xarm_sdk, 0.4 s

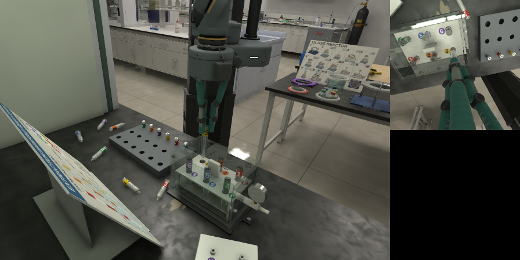R 528 -165 196, 0 0 -100, -31 -95 0, 15. Camera 1062 -300 485, -86 17 -48, 17 98 5
arm.set_servo_cartesian([527.8, -164.9, 195.5, 180.0, 0.1, -17.8])
arm.set_gripper_position(96)

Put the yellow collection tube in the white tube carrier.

arm.set_servo_cartesian([527.2, -165.9, 189.1, 180.0, -0.2, -17.9])
arm.set_gripper_position(77)
